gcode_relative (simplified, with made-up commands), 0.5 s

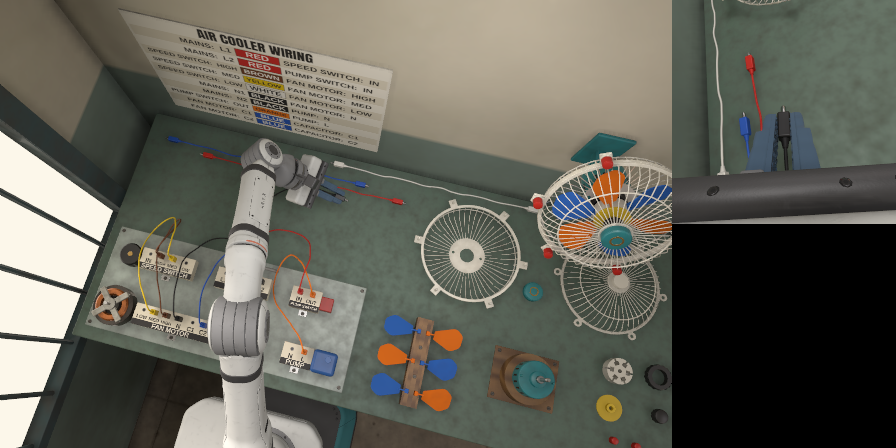R 697 -26 85, 4 -72 -69, -97 14 -21, 11. Base. Camera 313 -116 1255, 26 6 -96, 24 -97 0

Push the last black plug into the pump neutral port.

G91 G1 X-51.9 Y3.3 Z33.3 A13.7 B-10.9 C-8.4 S0.0
